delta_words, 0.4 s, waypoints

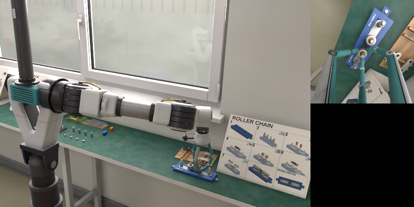R 228 855 1361, -1 100 1, 51 0 86, 24, tips 0 -18 199, 17 10 199, -15 9 199. Base. Camera 893, 0 35 94, 100 -1 0

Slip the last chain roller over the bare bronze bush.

R right 0 open 8t500497499i504502500m497502500
